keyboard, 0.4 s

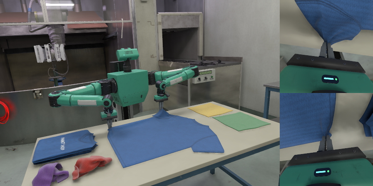R -261 546 1279, -6 99 16, -93 0 -36, 3. L 145 522 1539, -3 100 7, -94 0 -35, 4. Base. Camera 1383, -2 23 97, 100 7 0

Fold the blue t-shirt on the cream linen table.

R> a1 f4 w2 k1 x3 L> a3 f7 w6 k1 x4
